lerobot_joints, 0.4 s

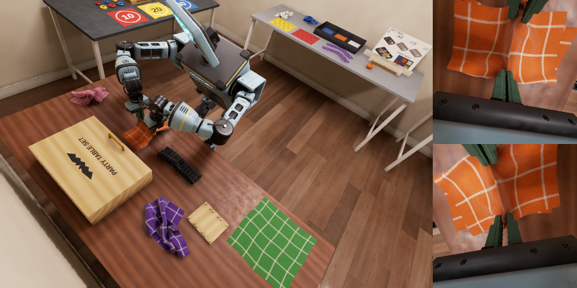R joints 129 29 -89 95 98 -83 -22, 542 -84 58, 0 18 -98, 100 -4 -1, 10. L joints 122 19 -79 89 90 -89 -22, 545 18 60, 1 -20 -98, -100 3 -1, 2. Torso joints 273. Base. Camera 1074 667 1005, -57 -29 -76, -63 75 19
{"right_j1.pos": 128.7, "right_j2.pos": 29.4, "right_j3.pos": -88.9, "right_j4.pos": 95.1, "right_j5.pos": 97.7, "right_j6.pos": -83.0, "right_j7.pos": -21.9, "right_grip.pos": 9, "left_j1.pos": 121.8, "left_j2.pos": 19.0, "left_j3.pos": -79.3, "left_j4.pos": 89.1, "left_j5.pos": 90.1, "left_j6.pos": -88.7, "left_j7.pos": -22.1, "left_grip.pos": 2, "t1.pos": 273.4, "forward.pos": 0.0, "left.pos": 0.0, "turn_left.pos": 0.0}

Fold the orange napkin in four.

{"right_j1.pos": 130.1, "right_j2.pos": 29.4, "right_j3.pos": -87.7, "right_j4.pos": 95.1, "right_j5.pos": 99.1, "right_j6.pos": -84.9, "right_j7.pos": -21.7, "right_grip.pos": 5, "left_j1.pos": 123.2, "left_j2.pos": 18.7, "left_j3.pos": -78.1, "left_j4.pos": 89.0, "left_j5.pos": 91.7, "left_j6.pos": -90.7, "left_j7.pos": -21.6, "left_grip.pos": 3, "t1.pos": 273.4, "forward.pos": 0.0, "left.pos": -0.2, "turn_left.pos": 0.0}
